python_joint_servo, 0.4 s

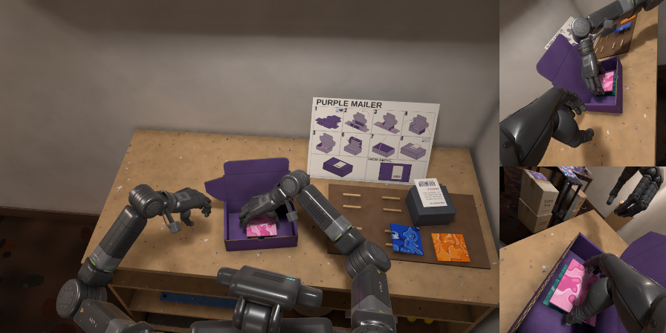R joints 62 15 -50 72 80 -80 -51, 523 -2 51, 0 3 -100, -4 100 3, 94, tips 15 -10 124, 21 99 125, 4 99 125, -12 100 121, -27 92 108. L joints 56 49 -35 110 79 -78 -7, 479 185 172, 6 -7 -100, -60 80 -9, 37, tips 15 -21 125, 21 -72 125, 4 -73 125, -12 -73 122, -28 -75 109. Torso joints 275. Base. Camera -202 -14 1241, 63 3 -77, -1 -100 -5
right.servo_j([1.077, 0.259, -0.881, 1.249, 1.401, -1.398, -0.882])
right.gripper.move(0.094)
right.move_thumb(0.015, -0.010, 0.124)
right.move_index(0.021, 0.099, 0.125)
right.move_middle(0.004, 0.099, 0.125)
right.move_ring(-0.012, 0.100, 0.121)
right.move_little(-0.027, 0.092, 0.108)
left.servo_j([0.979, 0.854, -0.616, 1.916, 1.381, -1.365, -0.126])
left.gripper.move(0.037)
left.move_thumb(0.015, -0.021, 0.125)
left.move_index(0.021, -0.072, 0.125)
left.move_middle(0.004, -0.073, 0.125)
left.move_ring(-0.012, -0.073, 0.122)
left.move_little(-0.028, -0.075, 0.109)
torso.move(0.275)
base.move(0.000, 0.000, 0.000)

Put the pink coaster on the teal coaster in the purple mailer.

right.servo_j([1.037, 0.254, -0.890, 1.222, 1.383, -1.360, -0.927])
right.gripper.move(0.079)
right.move_thumb(0.015, 0.009, 0.128)
right.move_index(0.021, 0.090, 0.127)
right.move_middle(0.004, 0.093, 0.125)
right.move_ring(-0.012, 0.096, 0.122)
right.move_little(-0.027, 0.094, 0.107)
left.gripper.move(0.036)
left.move_middle(0.004, -0.072, 0.125)
left.move_ring(-0.013, -0.073, 0.122)
